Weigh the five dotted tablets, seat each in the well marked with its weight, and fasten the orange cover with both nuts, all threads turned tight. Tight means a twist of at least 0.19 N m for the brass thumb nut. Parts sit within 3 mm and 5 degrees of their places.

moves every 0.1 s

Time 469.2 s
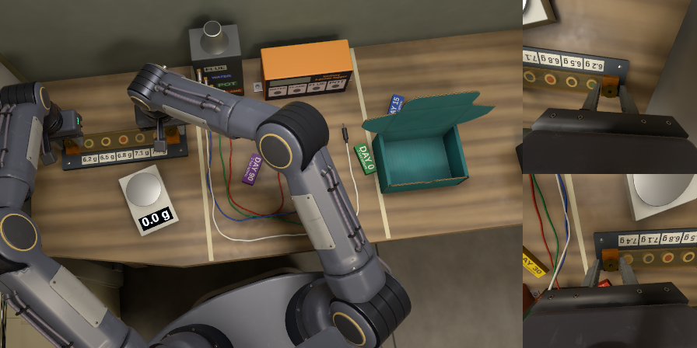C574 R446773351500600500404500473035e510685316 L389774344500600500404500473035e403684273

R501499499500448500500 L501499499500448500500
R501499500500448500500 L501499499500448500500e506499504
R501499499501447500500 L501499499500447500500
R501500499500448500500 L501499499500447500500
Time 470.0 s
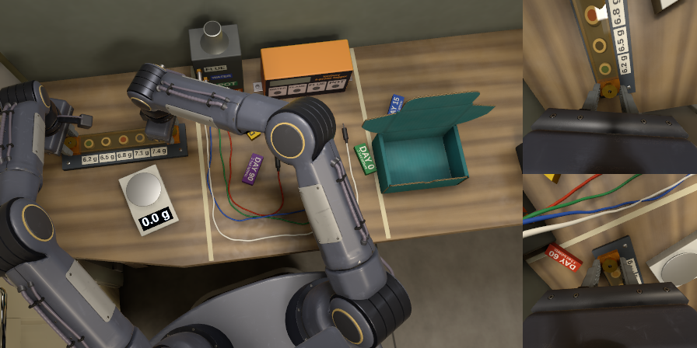C574 R446773351500600500483500401035e514690320 L389773344501600500483500401035e409681275

hold
R501500499500500501485 L501499499500501500485
hold
hold
hold
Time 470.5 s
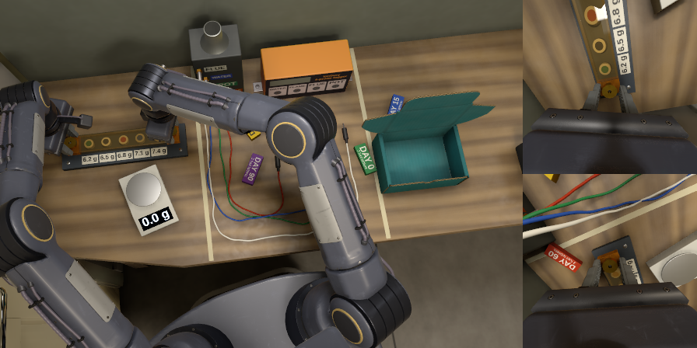C574 R446774351499600500483500401027e514690320 L389773344501600500483500401027e409681275

hold
hold
R501499500501504500500e500503502 L501499499500504501500
R501499500500522500500 L501499499500522501500
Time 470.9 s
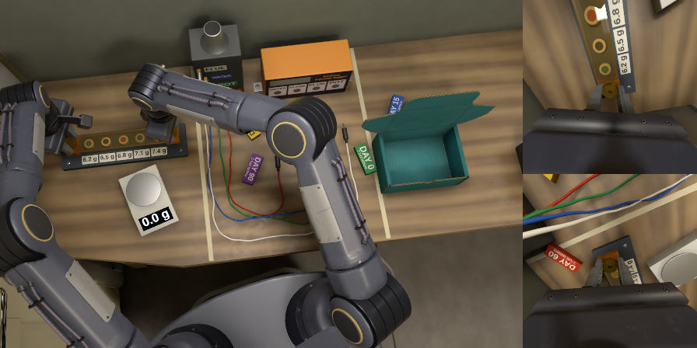C574 R446774351499600500481500402026e515690320 L389773344500600500481500402026e409681275

R501499500500542500500 L501499499500541500500
R501499500500551500500 L501499499500551500500
R501499500500552499500 L501499499500552500500
R502499500500543499500 L501499499500542500500
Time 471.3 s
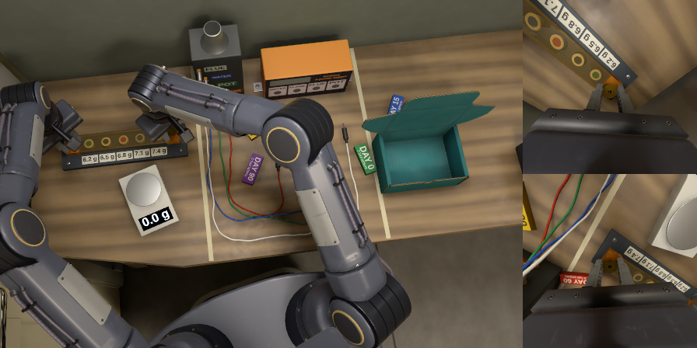C574 R446774351499600500425500434026e512687318 L389773344500600500424500435026e405682274

R502499500500531500500 L501499499500530500500
R502499501500526500500 L501499499500525500500
R502499501500525500500 L501499499500524500500
R502499501500524500500e498501499 L501499499500524500500
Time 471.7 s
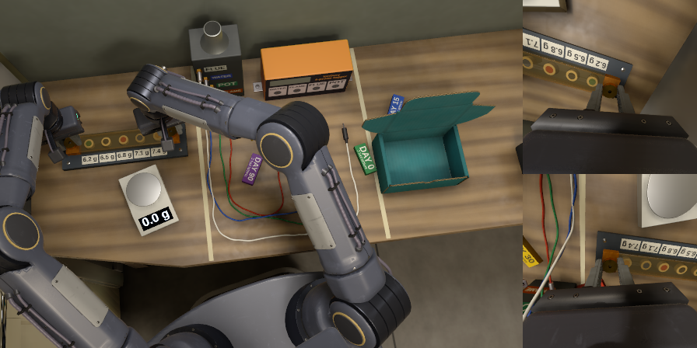C574 R446774351499600500406499466026e510686316 L389773344500600500406500466026e403683273

R502499501500524500500 L501499499500523500500
R502499501500519500500 L501499500500518500500
R503499501500513500500 L501499500500512500500
R501499499500495500500 L501499499500495500500
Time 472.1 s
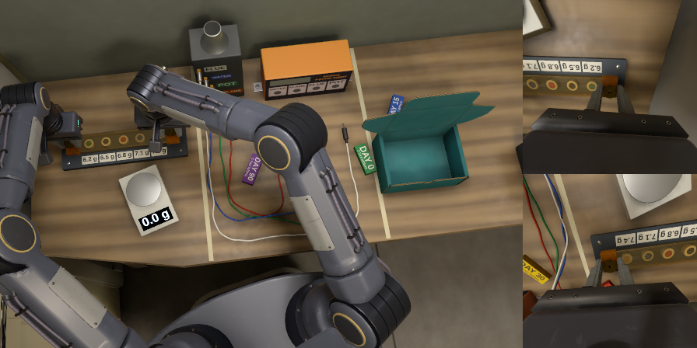C574 R446774351499600500400499494026e510685315 L389773344500600499400500494025e402684273

hold
hold
hold
hold
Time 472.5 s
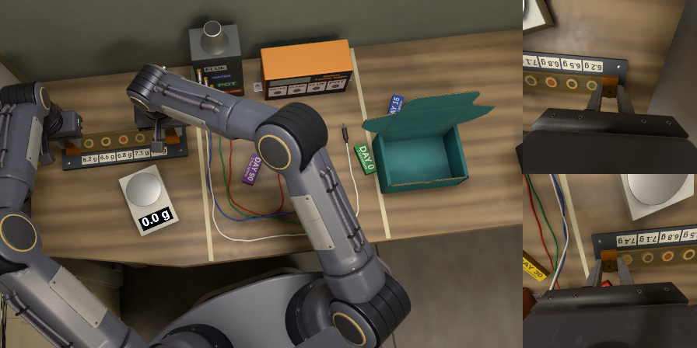C574 R446774351499600500401499487026e510686315 L389773344500600500401500488025e403684273

L501499500500507500500
L501499500500515500500
L501499499500521500500
L501499499500521500500
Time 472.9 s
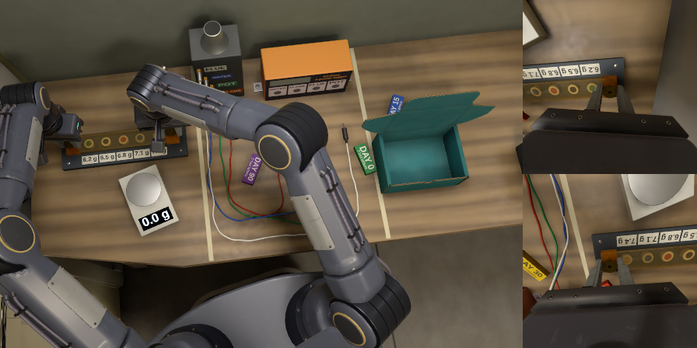C574 R446774351499600500401499487026e510686315 L389773344500600499400500507025e402684272

L501499499500517500500
L501499499500512500500
L502499499500509500500
R501499499500500500500 L501499499500497500500
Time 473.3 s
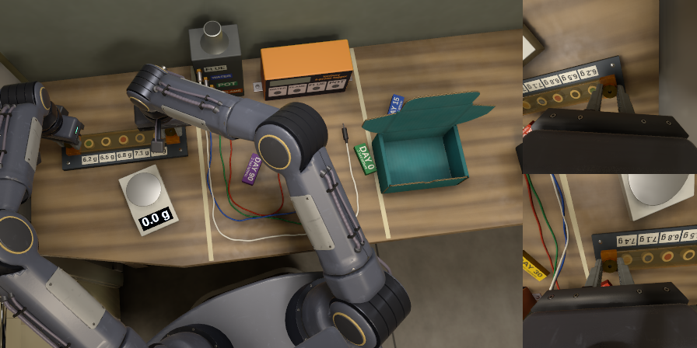C574 R446774351500600500401499487026e510686315 L389773344500600499402500520025e401685272

hold
hold
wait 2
R501499499500500500518 L501499499500498500519
hold
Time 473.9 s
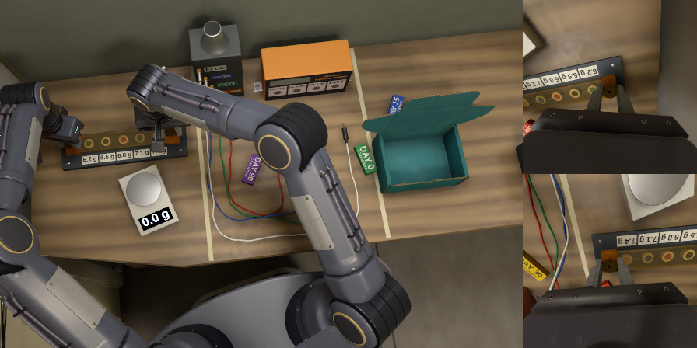C574 R446774351500600500401500487026e510686315 L389773344500600499401500517025e401685272

hold
hold
hold
hold
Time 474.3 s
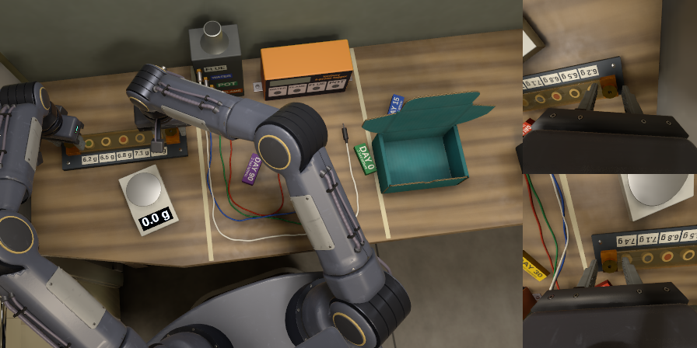C574 R446774351500600500401500487044e510686315 L389773343500600499401500515044e401685272

R501496500 L501496500
R501491500 L501491500
R503482498501500501500 L502481498501500501500
R505472495502500502500 L504471494502500501500
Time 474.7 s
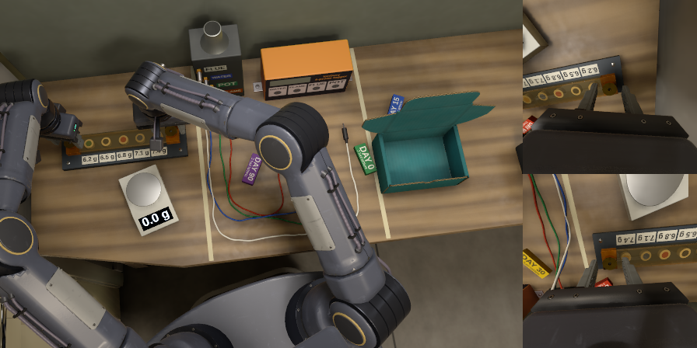C574 R446770351499600500401499487044e511684314 L389770344500600500401500515044e402683271

R511466490504500504525 L508465487505500503526
R518464483507500507500 L512464478509500505500
R524466477509500509500 L515466471512500506500
R527468474510500510500 L517468467512500506500
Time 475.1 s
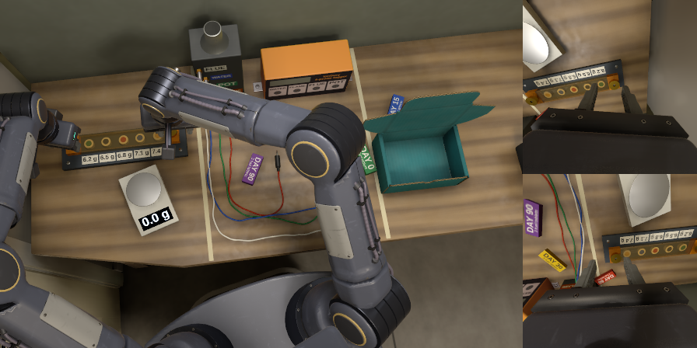C574 R452756345490599509401491486057e524668307 L393756335494599512401492515047e405668256

R526472475509500510500 L517471468511500506500
R524475477508500509500 L516474471511500506500
R519480481507500507500 L513480477509501504500
R513486487505500504500 L509486484506501503500
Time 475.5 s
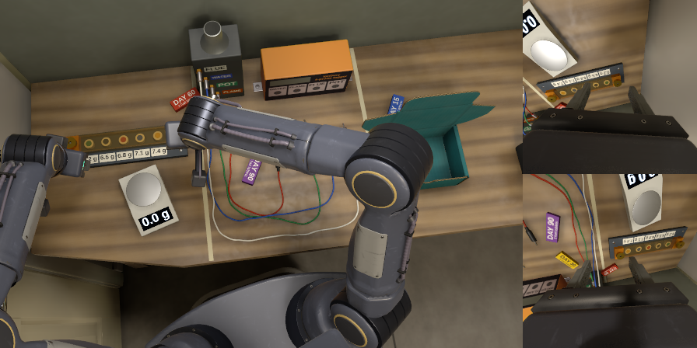C574 R462745335477595522403480485069e540655294 L399745323486595527403482513070e412656237

R507493493502500502500 L504493492503500502500
L502497497
hold
L501499499
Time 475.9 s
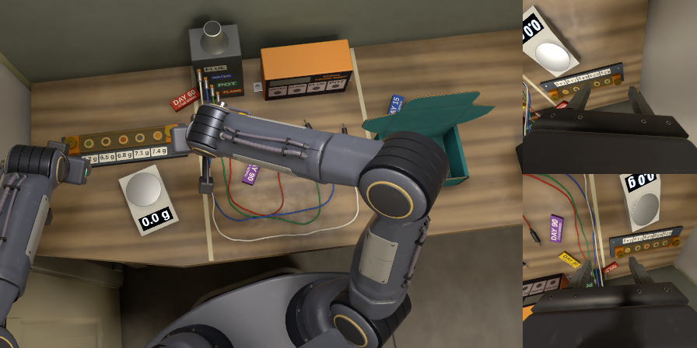C574 R464743334475594523404478484069e543654291 L400743322484594530403479512070e414654233

R501499499
hold
hold
hold
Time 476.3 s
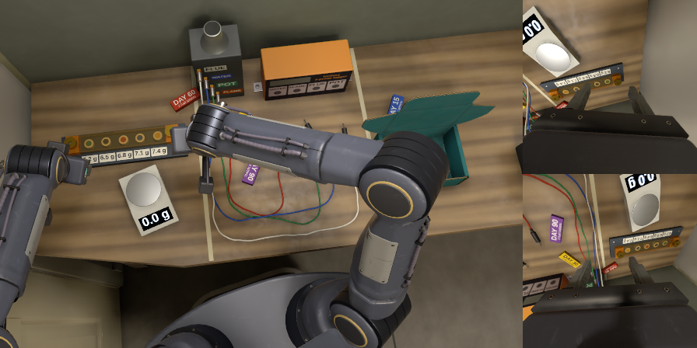C574 R464743334475594523404478484069e543654291 L400743321484594529403480512070e414654233

hold
hold
hold
hold
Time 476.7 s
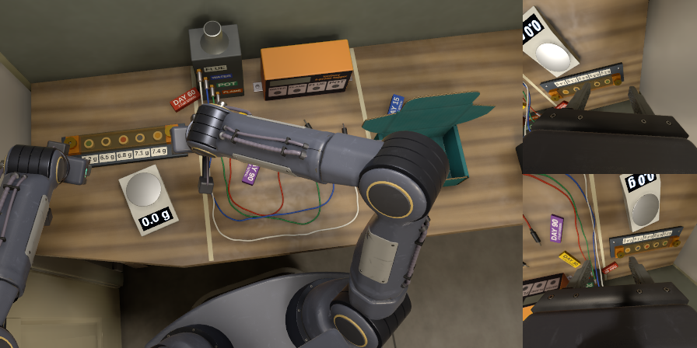C574 R464743334475594523404478484069e543654291 L400743321484594529403480512070e414654233

done
